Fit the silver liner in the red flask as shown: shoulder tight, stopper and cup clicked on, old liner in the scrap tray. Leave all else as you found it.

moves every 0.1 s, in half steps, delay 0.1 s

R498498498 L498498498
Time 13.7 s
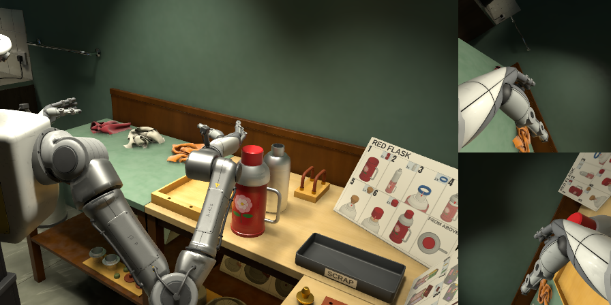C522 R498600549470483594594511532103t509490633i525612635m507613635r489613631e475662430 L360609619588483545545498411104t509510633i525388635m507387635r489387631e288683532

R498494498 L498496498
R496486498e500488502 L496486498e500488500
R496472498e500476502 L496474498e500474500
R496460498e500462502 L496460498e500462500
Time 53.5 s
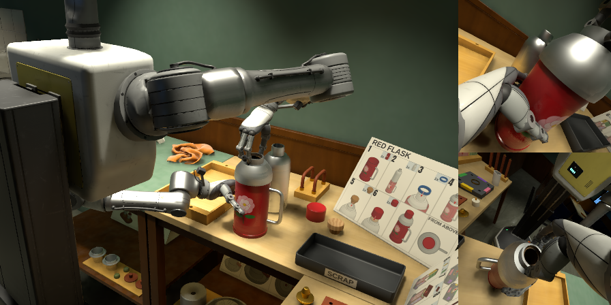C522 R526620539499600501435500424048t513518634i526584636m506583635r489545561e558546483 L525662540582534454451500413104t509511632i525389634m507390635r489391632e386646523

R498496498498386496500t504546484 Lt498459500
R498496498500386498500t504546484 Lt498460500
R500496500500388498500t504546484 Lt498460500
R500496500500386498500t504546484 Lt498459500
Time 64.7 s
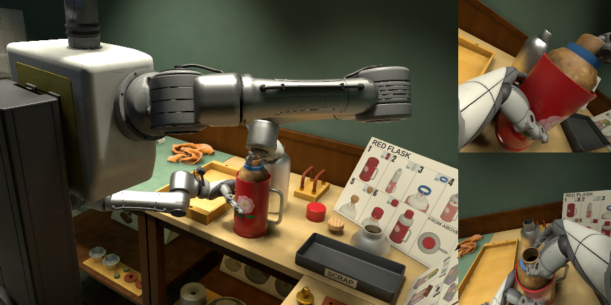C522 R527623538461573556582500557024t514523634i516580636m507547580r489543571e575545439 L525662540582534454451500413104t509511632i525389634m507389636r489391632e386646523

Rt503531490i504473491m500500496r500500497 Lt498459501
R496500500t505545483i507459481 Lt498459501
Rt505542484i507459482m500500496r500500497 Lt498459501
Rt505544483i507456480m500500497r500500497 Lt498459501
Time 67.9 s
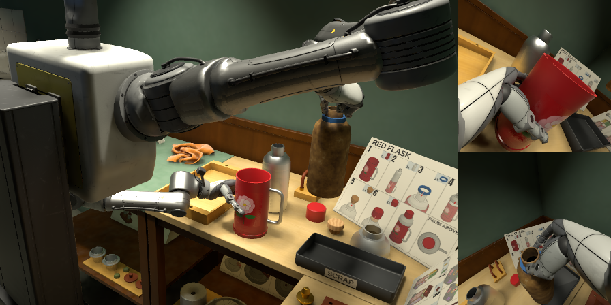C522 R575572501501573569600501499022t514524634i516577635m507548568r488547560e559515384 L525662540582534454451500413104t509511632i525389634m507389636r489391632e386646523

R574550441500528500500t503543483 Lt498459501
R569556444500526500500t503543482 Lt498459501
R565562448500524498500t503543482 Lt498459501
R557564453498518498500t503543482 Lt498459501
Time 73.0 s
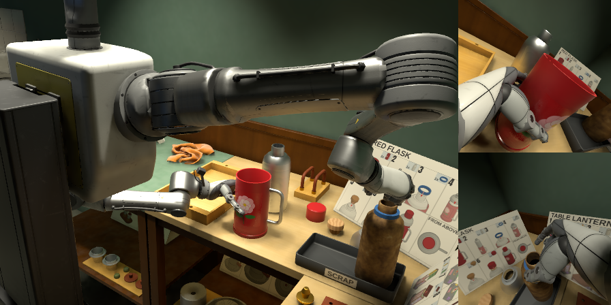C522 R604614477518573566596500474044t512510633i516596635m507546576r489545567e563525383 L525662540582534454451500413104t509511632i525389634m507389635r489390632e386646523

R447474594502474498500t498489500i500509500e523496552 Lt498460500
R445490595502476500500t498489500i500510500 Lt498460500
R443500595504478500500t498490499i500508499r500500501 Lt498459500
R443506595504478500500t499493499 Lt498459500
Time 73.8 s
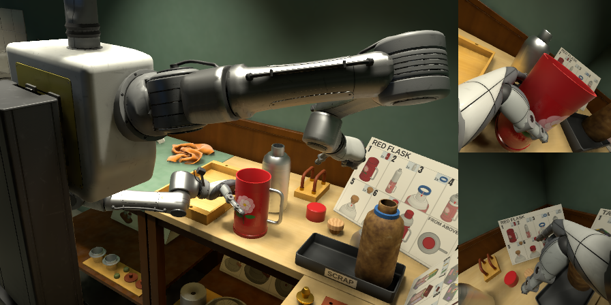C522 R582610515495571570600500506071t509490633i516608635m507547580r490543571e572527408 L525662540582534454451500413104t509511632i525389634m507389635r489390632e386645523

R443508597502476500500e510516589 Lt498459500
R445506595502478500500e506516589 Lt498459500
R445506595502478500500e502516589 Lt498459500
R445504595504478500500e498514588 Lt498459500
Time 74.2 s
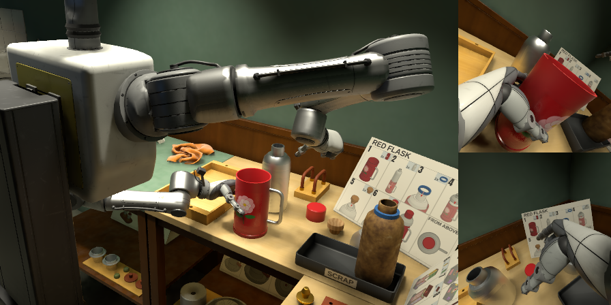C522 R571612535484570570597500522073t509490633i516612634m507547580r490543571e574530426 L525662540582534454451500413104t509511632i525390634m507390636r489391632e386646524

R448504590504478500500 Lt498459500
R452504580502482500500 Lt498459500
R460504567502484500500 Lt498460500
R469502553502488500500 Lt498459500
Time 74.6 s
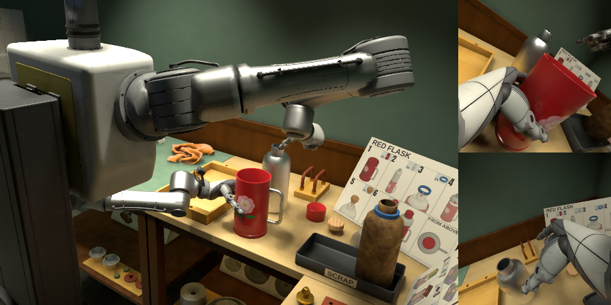C522 R560613554473569568593500537073t509490633i516612634m507547580r490543571e574532443 L525662540582534454451500413104t509511632i525390634m507390636r489391632e386646523

R479502534502492500500 Lt498459500
R484500521502494500500 Lt498459500
R493500509 Lt498459500
Lt498459500
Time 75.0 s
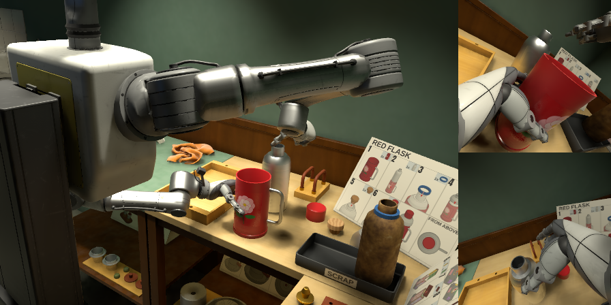C522 R555614562468568566590500543073t509490633i516612634m507547580r490543571e573534450 L525662540582534454451500413104t509511632i525389634m507389635r489391632e386646523

R498498500 Lt498459500
Lt498460500
Lt498459500
Lt498459500
R496498498 Lt498459500
Lt498459500
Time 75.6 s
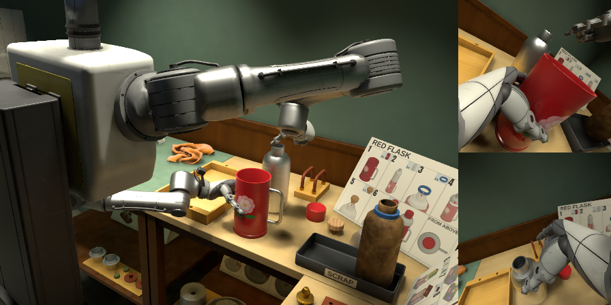C522 R555614563468568566590500544073t509490633i516612634m507547580r490543571e572534450 L525662540582534454451500413104t509511632i525390634m507390636r489391632e386646523

R498500498 Lt498459500
Lt498459500
Lt498460500
Lt498459500
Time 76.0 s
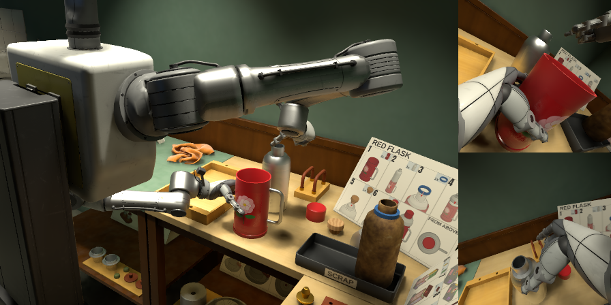C522 R555615563468568566590500544073t509490633i516612634m507547580r490543571e573535450 L525662540582534454451500413104t509511632i525390634m507390636r489391632e386646523

Ri501500500m500500501 Lt498459500
Ri503500500m499501514 Lt498459500
Ri506501500m498513536 Lt498459500
Ri507502500m499545551 Lt498459500
Ri506504499m501561539 Lt498459500
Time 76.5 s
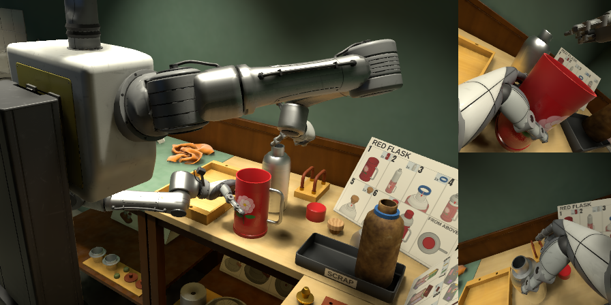C522 R555614563468568566590500544072t509490633i519609636m506548596r490543571e573535450 L525662540582534454451500413104t509511632i525389634m507389635r489390632e386646523

Rm502545518 Lt498460500
Rm502527502 Lt498459500
Lt498459500
Lt498459500
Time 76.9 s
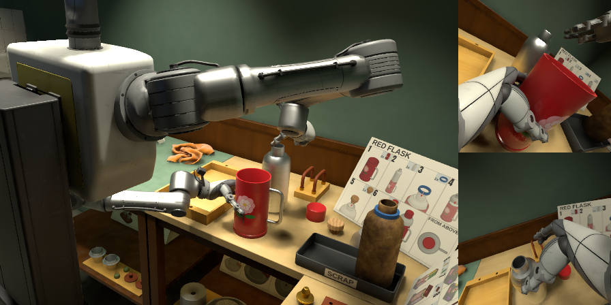C522 R555614563468568566590500544101t509490633i525610636m507606635r490543571e573535450 L525662540582534454451500413104t509511632i525390634m507390636r489391632e386646523

Rt500501501m500499500 Lt498459500
R496502504t501508501i501499500m500495500 Lt498459500
R491510511t502511501i501495500m500491500 Lt498459500
R486520521t502513500i500493499m500490500 Lt498460500
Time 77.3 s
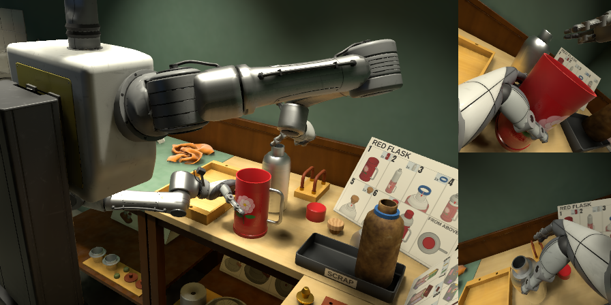C522 R555615563468568566590500544101t509492633i525609636m507610635r490543571e573535450 L525662540582534454451500413104t509511632i525389634m507389635r489390632e386646524

R483528527t502510500i500496498m500489500e490520541 Lt498459500
R483532531t502510500i500498498m500489500e490526541 Lt498459500
R481532532t502510500i500497499m500489500e488532545 Lt498459500r501508501
R483532529t502511500i500493500m500489500e489530537 Lt498459500
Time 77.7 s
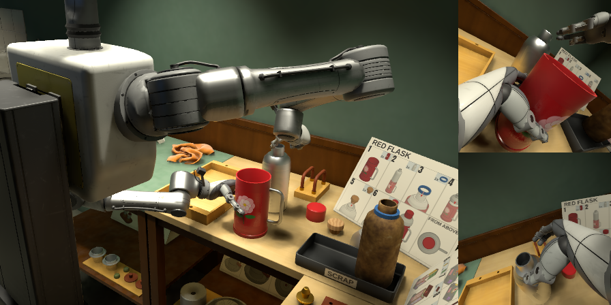C522 R552620568468568566590500544075t511507634i525601635m507596635r490543571e571539457 L525662540582534454451500413104t509511632i525390634m507390636r489391632e386646523

R484526525t502511500i500490500m500489500e489528533 Lt497459500
R488518519t502510500i500489500m500489500e491524527 Lt498460500
R491512511t501509500i500489500m500489500e494518518 Lt498460500
R493506505t501508500i500489500m500489500 Lt498459500r500509501
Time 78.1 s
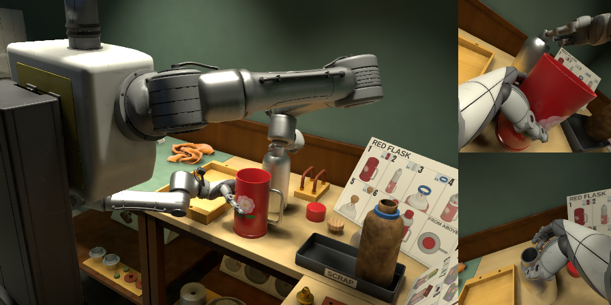C522 R549626574468568566590500544050t514520634i525591635m507583635r490543571e569544463 L525662540582534454451500413104t509511632i525390634m507390636r490391632e386646523

Rt499496500i500489500m500501500 Lt498459500
Ri500489500 Lt498459500
Ri500489500 Lt498459500
Rt501514498i500498499m499492498r500500499 Lt498459500
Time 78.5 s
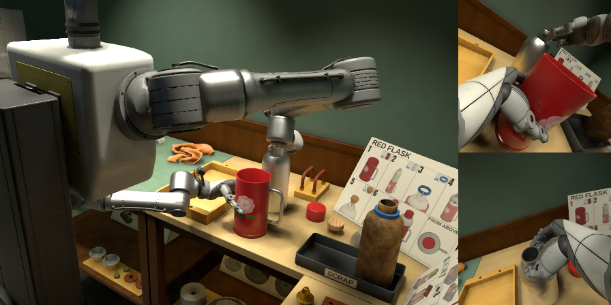C522 R549627575468568566590500544044t513519634i525578636m507580635r490543571e569545464 L525662540582534454451500413104t509511632i525389634m507389635r489391631e386645523

Rt504534492i499493497m499483495r500500497 Lt498459500
Rt506548483i498485494m499477492 Lt498460500
Rt505545483i497478494m499478492r500500497 Lt498459500
Rt505544482i497476493m499476491r500500497 Lt498459500
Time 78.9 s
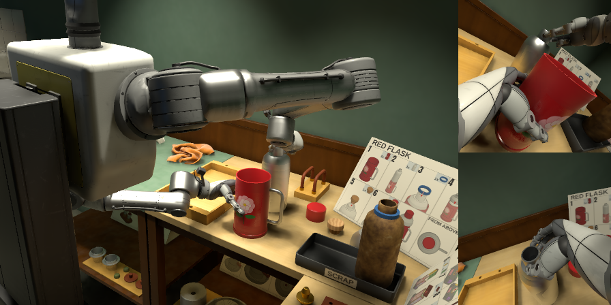C522 R549627575468568566590500543038t514524634i526578635m506577635r490543569e569545464 L525662540582534454451500413104t509511632i525390634m507390636r489391631e386645523

Rt505543482r500500497 Lt498459500i498537502
Rt505544482r500500497 Lt498459500
R498486500t505544482r500500497 Lt498459500
R498470500t505544482r500501497 Lt498459500r500510502
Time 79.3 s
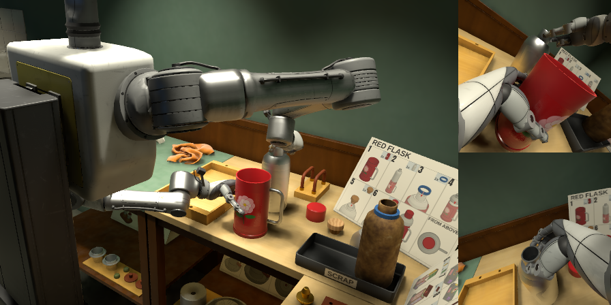C522 R549627575468568566590500544037t514524634i526578635m506577635r490543566e569545464 L525662540582534454451500413104t509511632i525389634m507389635r489391631e386645523

R498448498t505544482r500501497 Lt498460500
R496430496t505544482 Lt498459500
R493412491500498500500t505544482r499501498 Lt498459500r500509501
R491400487t504544482e493418483 Lt498459500
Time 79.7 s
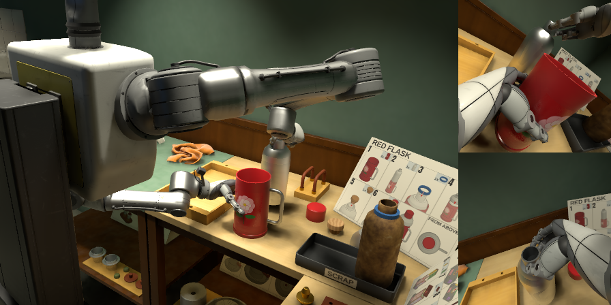C522 R549619574468568566590500543037t514524634i525578635m505576635r490544562e569539462 L525662540582534454451500413104t509511632i525390634m507390636r489391632e386645523

R488394483498496500500t504544482r500501499 Lt498459500
R486390481498494500500t504544482r500502499 Lt498459500
R486388481498494500500t504544482 Lt498460500
R484388478500494500500t504544482e481414468 Lt498460500
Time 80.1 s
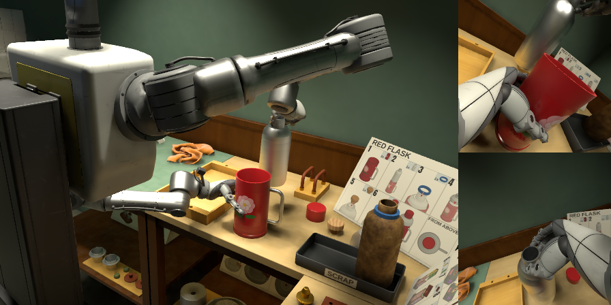C522 R547598571467568565589500545037t514524634i525578635m505576635r489546560e568522457 L525662540582534454451500413104t509511632i525389634m507389635r489390631e386646523

R482390474500494500500t504544482 Lt498460500
R477394468498492500500t504544482 Lt498459500
R468408453498492498500t504544482 Lt498459500
R458426436498492498500t504544482e484446438 Lt498459500
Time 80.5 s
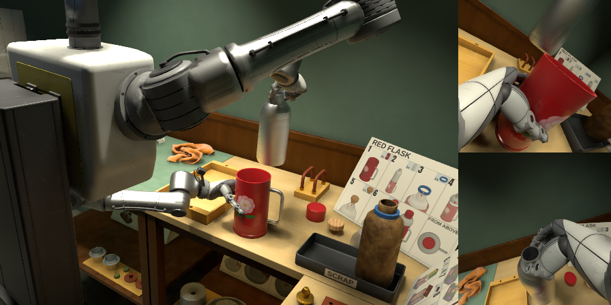C522 R544576566465569563587500549037t514524634i525578635m505576635r489547560e564505448 L525662540582534454451500413104t509511632i525390634m507390635r489391631e386646523

R451456423498492500500t504544482e492466437 Lt498459500
R449486421498492502500t504544482e499486444 Lt498459500
R454510430498492500500t503544482e506504456 Lt498460500
R459522440t503544482e509512469 Lt498460500
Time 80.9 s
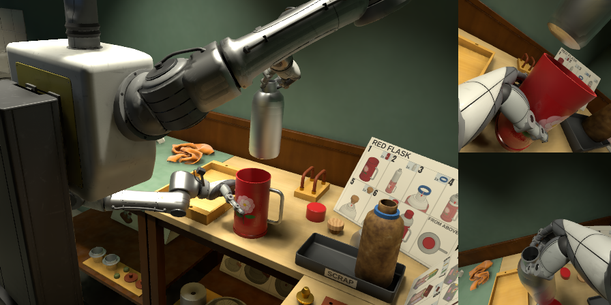C522 R535567552462569561585500553037t514524634i526578635m505576635r489547560e562497435 L525662540582534454451500413104t509511632i525390634m507390635r489391631e386646523

R466524451498496500500t503544482e508514479 Lt498459500
R473522461500496500500t503544482e505510486 Lt498459500
R480516472t503544482e505510492 Lt498459500
R486510481t503544482 Lt498459500
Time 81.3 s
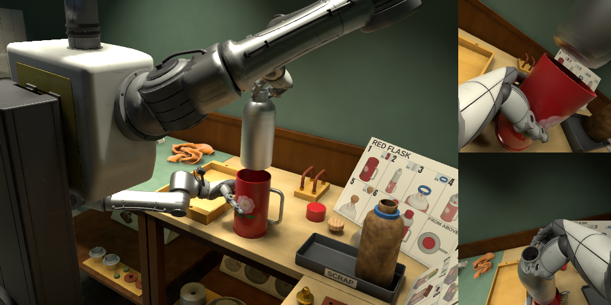C522 R528571541461570560583499556037t514524634i525578635m505576635r489547560e564500430 L525662540582534454451500413104t509511632i525389634m507389635r489391631e386646523

R489504489t503544482 Lt498459500
R492502495498498500500t503544482m501477491 Lt498460500
Rt503544482 Lt498459500r500510502
R496498498t503544482 Lt498459500
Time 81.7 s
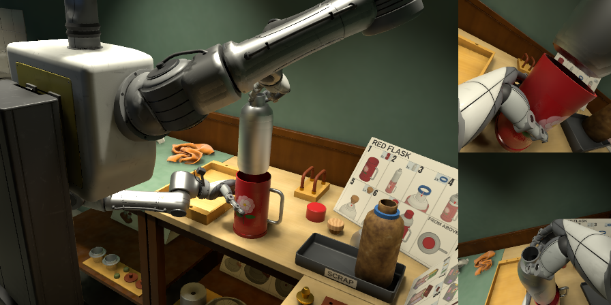C522 R526573539460570559583500556037t514524634i526578635m506576635r489547560e565501429 L525662540582534454451500413104t509511632i525390634m507390635r489391631e386646523

Rt503544482m499477491 Lt498459500
Rt503544482 Lt498459500r501509502
Rt503544482 Lt498459500
Rt503544482 Lt498459500
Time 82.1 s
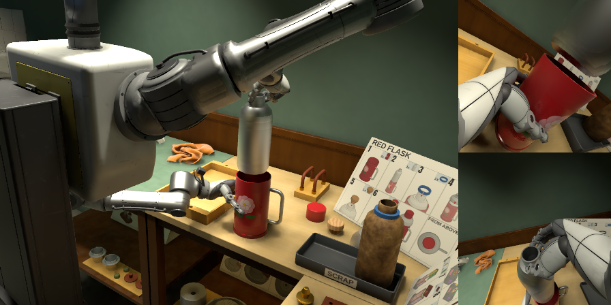C522 R526574539460570559582500557037t514524634i526578635m508577635r489547560e564501429 L525662540582534454451500413104t509511632i525389634m507389635r489390632e386646523

Rt503544482 Lt498460500r500509501
R498498496t503544482 Lt498459500r500508501
R499502488t503544482 Lt498459500
R501506484t503544482 Lt498459500r500509501
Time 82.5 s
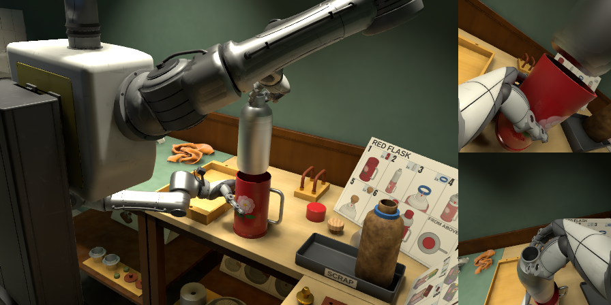C522 R526574539460570559582500557037t514524634i526578635m508577635r489547560e564501428 L525662540582534454451500413104t509511632i525390634m507390636r490391632e386646523

R503508484t503544482 Lt498459500
R503512488t503544482 Lt498459500
R499520492t503544482 Lt498460500
R496528496t503544482 Lt498460500
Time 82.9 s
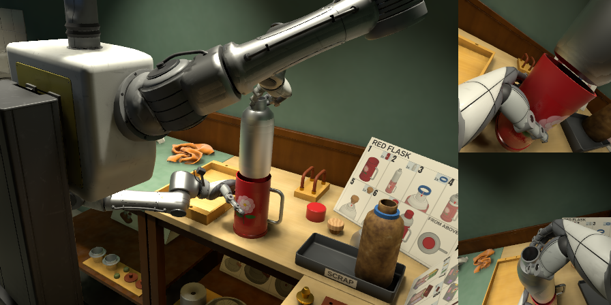C522 R527576536460570559582500557037t514524634i526578635m508577635r489547560e565503426 L525662540582534454451500413104t509511632i525389634m507389635r489390632e386646523

R496532500t503544482 Lt498460500
R496542502t503544482 Lt498459500
R496558502t503544482e515542532 Lt498459500
R496580502t503544482e521560538 Lt498459500
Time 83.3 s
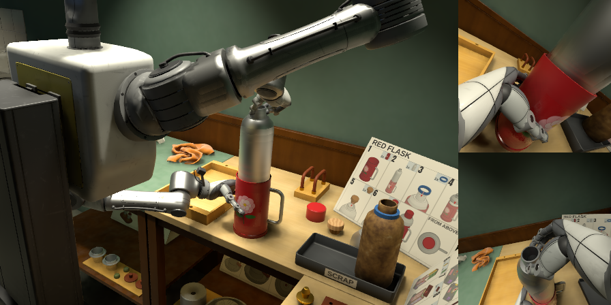C522 R527583536460570558582500557037t514524634i526578635m508577635r489547560e568508429 L525662540582534454451500413104t509511632i525390634m507390636r489391632e386646523

R496598504t503544482e522578546 Lt498459500
R495608506502502500500t503544482 Lt498460500
R495608506t503544482e526618526 Lt498460500
R496594504t503544482e522626506 Lt498460500
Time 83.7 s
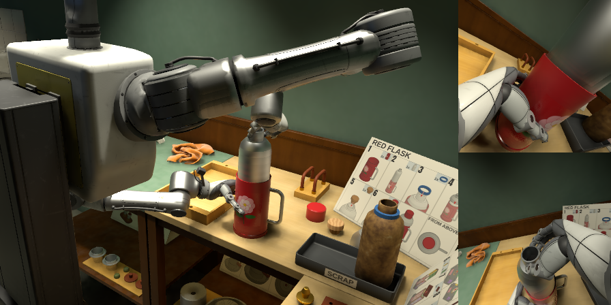C522 R527603537460570559582500557037t514524634i526578635m508577635r489547560e572523437 L525662540582534454451500413104t509511632i525390634m507390636r489391632e386646523

R496580502t503544482e514614495 Lt498459500
R498560502t503544482e509596489 Lt498459500
R498544500t503544482e506580478 Lt498459500r500510502
R498524500t503544482e502554482 Lt498459500
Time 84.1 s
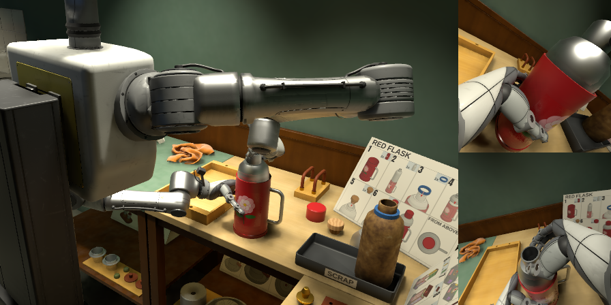C522 R526621538460570559583500556037t514524634i526578635m508577635r489547560e576545437 L525662540582534454451500413104t509511632i525389634m507389635r489391631e386646523

Rt503544482e501526490 Lt498460500r500510502
R498498500t503544482 Lt498460500r500509502
Rt503544482 Lt498459500
Rt503542484i497478493m499478491 Lt498459500
